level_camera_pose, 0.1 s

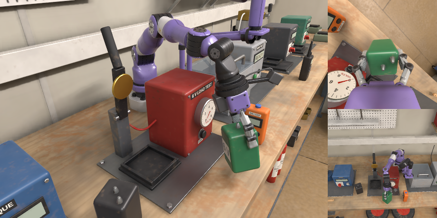R 174 318 441, 31 94 -13, 7 -16 -98, 66. Camera 1287, -2 48 88, 100 4 0
R543580360531594487507484402066

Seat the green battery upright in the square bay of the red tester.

R539575359527595484538474411056
